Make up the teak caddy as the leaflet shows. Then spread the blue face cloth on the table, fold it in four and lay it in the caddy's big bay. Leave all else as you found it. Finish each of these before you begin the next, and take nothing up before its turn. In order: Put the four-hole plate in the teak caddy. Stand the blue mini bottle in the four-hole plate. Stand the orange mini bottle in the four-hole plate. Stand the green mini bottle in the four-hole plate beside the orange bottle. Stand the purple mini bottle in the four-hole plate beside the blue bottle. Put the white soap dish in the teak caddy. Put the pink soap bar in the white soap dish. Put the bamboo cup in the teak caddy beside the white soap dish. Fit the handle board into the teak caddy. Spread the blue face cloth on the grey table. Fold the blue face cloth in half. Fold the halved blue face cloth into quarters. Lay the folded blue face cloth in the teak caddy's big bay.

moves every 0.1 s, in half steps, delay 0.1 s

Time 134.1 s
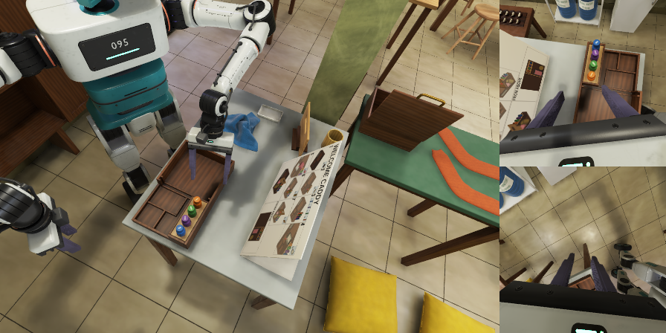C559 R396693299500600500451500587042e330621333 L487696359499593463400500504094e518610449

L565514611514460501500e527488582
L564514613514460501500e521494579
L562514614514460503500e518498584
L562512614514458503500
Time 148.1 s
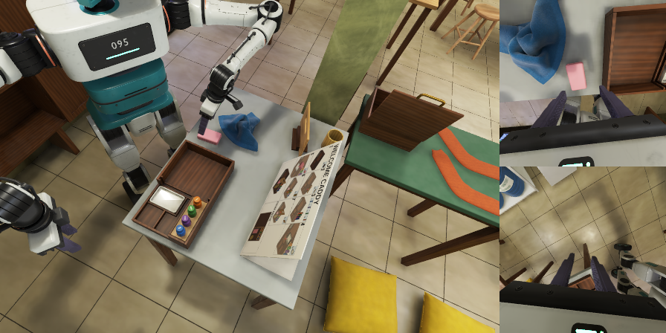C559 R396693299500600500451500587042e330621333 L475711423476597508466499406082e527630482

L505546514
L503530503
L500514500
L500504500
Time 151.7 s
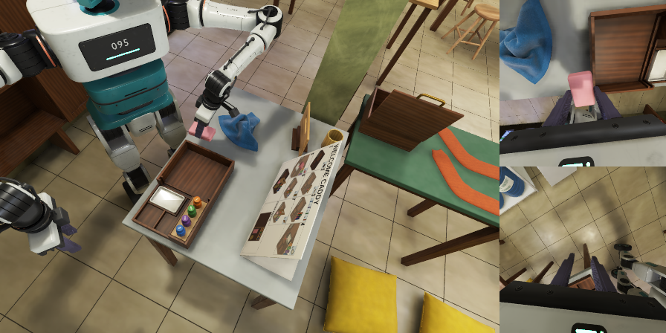C559 R396693299499600500451500587042e330621333 L469703406476597510464501407055e524625458

L457478398499502501500e461488400
L457478398
L458478399497502500500
L458480399497504500500
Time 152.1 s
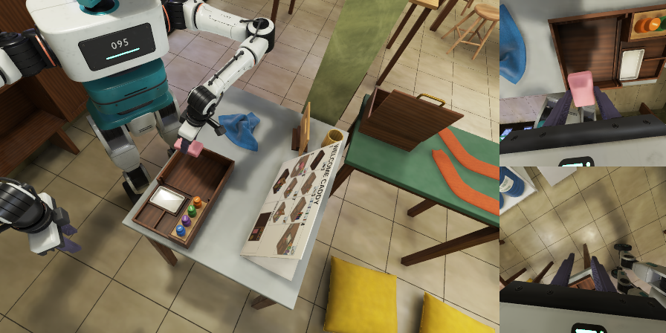C559 R396693299499600500451500587042e330621333 L460698386476596511462501407055e517624441

L458484399
L457496398
L460514404497502500500e421512424
L468538418
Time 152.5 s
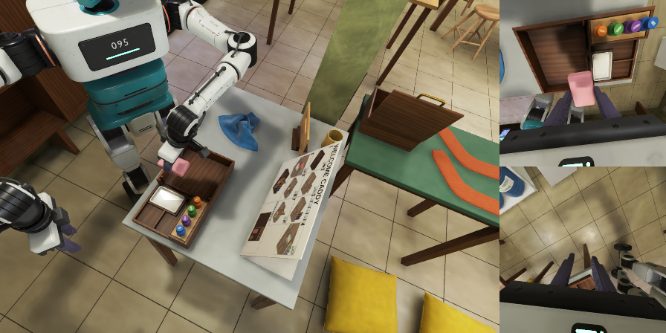C559 R396693299499600500451500587042e330621333 L451695364476596512461501408055e502625422

L477558437
L487564460
L495560477499500499500
L499556490
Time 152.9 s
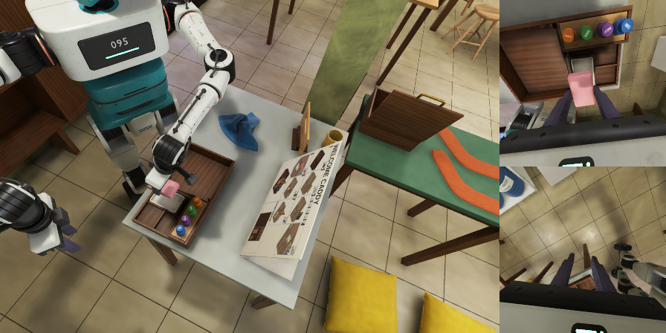C559 R396693299499600500451500587042e330620333 L444707349476596511460501408055e486634411

L500554494
L500546497500502500500
L501534499
L501518499
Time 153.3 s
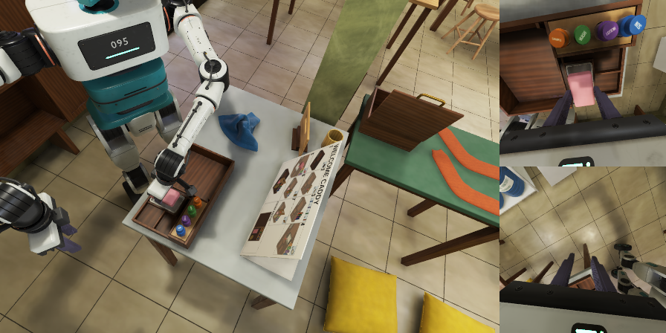C559 R396693299499600500451500587042e330620333 L444717348476596512459501409055e484639410

L500504500
hold
hold
hold
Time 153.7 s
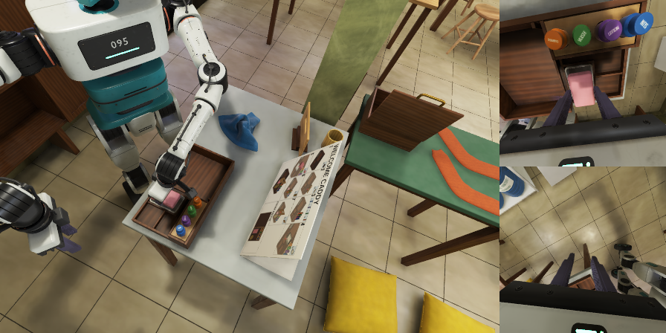C559 R396693299499600500451500587042e330620333 L444720348476596511459501409055e483640410

L501502501
L501506501
L501508501
L501508501
L501508501e504496504
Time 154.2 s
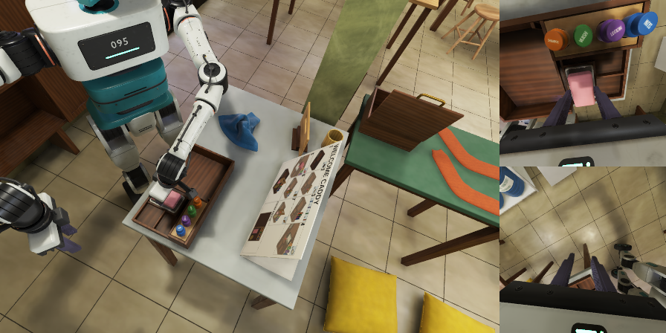C559 R396693299499600500451500587042e330620333 L444721348476596512459501409055e483641410

L501510501497502500500
L501508501
L499508501500500500500
L500510500
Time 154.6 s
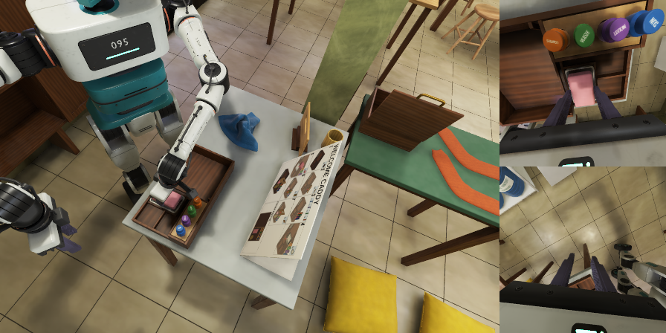C559 R396693299499600500451500587042e330621333 L444723349476597511458500409055e484641411

L500510500
L500508500
L500508500
L500506500
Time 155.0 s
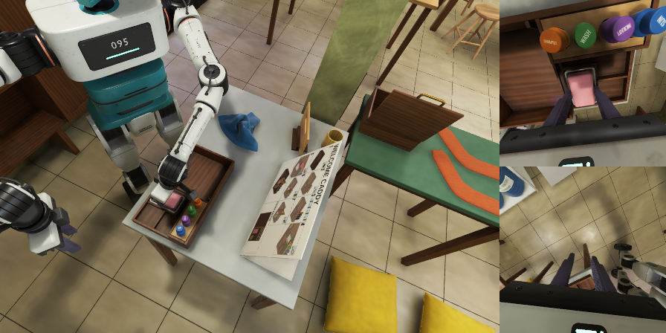C559 R396693299499600500451500587042e330621333 L444726349476597511458500409055e483642411

hold
L500500500
hold
hold
L500500500500500500540
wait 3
